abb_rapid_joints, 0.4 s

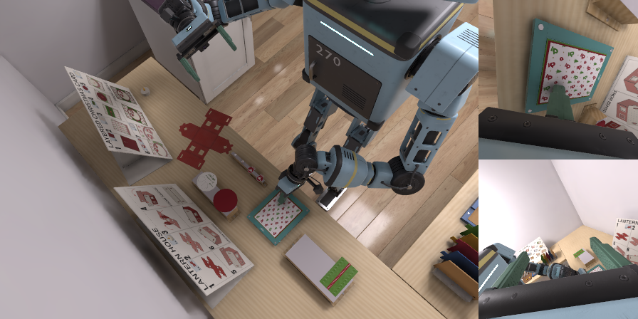R joints 49 48 -8 117 -60 62 -11, 402 -183 1309, 19 98 -7, 92 -21 -32, 110. L joints 28 17 -50 106 3 -86 -38, 428 93 827, 50 0 -87, 87 0 50, 0. Torso joints 514. Camera 705 331 1974, -22 -36 -91, -73 68 -10
T_ROB_R: MoveAbsJ [48.6,48.3,-7.9,117.1,-59.5,62.1,-11.1], vmax, fine, tool0;
T_ROB_R: g_MoveTo 110.0;
T_ROB_L: MoveAbsJ [28.2,17.5,-49.9,105.9,3.3,-86.4,-38.3], vmax, fine, tool0;
T_ROB_L: g_MoveTo 0.0;
Set_torso [514.0];

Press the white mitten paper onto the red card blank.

T_ROB_R: MoveAbsJ [48.7,48.1,-8.1,116.9,-59.6,62.2,-11.1], vmax, fine, tool0;
T_ROB_L: MoveAbsJ [33.7,15.0,-48.2,96.2,6.4,-82.2,-41.3], vmax, fine, tool0;
